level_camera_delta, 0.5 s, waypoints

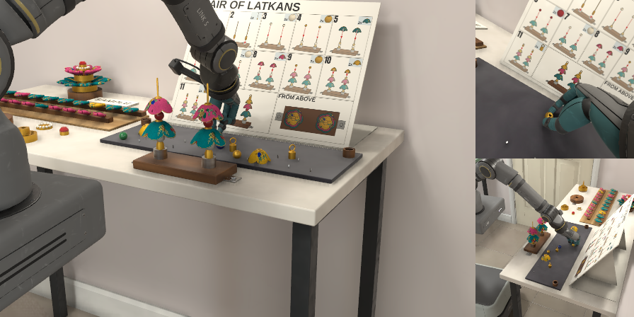R -42 322 1156, -27 95 15, 56 3 83, 5, tips 13 26 105, 13 50 106, 5 37 60. Camera 344, 0 31 95, 100 0 0

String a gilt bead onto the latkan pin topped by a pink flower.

R487437464500499500495t500505499i501496498m500500499
